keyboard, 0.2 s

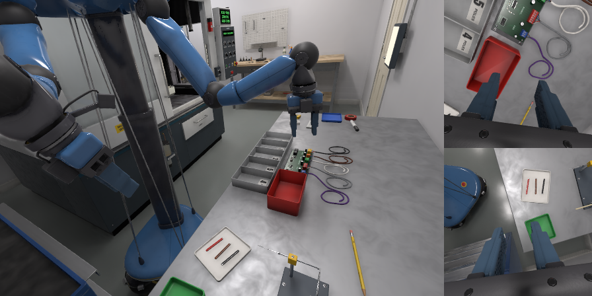R -214 223 301, 30 92 24, 82 -12 -56, 36. L 235 291 597, 7 100 -3, 98 -8 -18, 50. Camera 516, -5 48 88, 99 11 0

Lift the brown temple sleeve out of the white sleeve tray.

R> d10 f5 w4 i3 e7 l2 L> a27 f10 s24 e4 j1
